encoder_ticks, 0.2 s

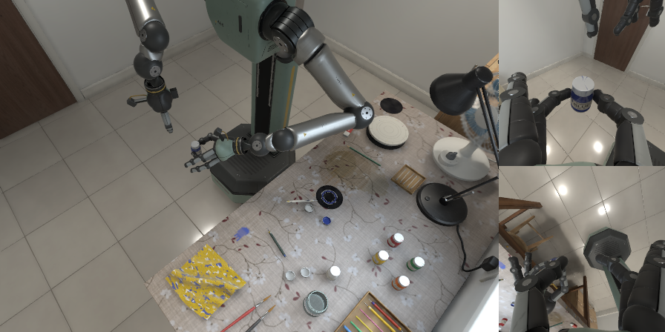R joints 119 -7 -113 83 -67 32 -68, 501 96 209, 0 0 -100, -37 -93 0, 42, tips 0 -31 145, 23 101 131, 0 29 146, -23 101 131. L joints -26 54 8 127 -33 7 135, 467 201 133, 60 -74 -30, -78 -62 -1, 29, tips 0 24 145, 23 -87 141, 0 -22 146, -23 -77 145. Torso joints 667. Camera 753 789 965, -37 -41 -83, -74 67 0
3398,1970,765,2988,1284,2408,1272,42,0,-31,145,23,101,131,0,29,146,-23,101,131,1752,2657,2145,3491,1672,2125,3588,29,0,24,145,23,-87,141,0,-22,146,-23,-77,145,667

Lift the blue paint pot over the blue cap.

3398,1971,765,2989,1284,2408,1273,43,0,-31,145,23,103,129,0,30,146,-23,103,129,1905,2658,2013,3465,1623,2127,3587,14,0,11,141,23,-87,141,0,-2,139,-23,-77,145,667
